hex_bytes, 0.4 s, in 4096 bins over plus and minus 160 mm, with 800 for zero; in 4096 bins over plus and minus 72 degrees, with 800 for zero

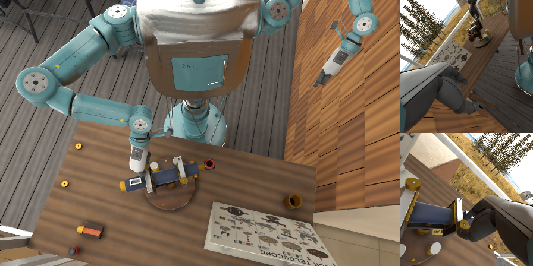R -176 889 194, 2 100 0, -32 1 -95, 10, tips 14 29 124, 16 65 125, 7 44 63. L 481 817 525, 0 100 0, 56 0 83, 33, tips 15 -14 124, 15 -80 125, 6 -44 74. Base. Camera 1122, 2 94 34, 100 -2 0

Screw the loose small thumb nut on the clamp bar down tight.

8017FC8017F9802C32FFF7DF71A83F7F98C98408007F2801800800800800800800A6F800800800800800800800800800800800800
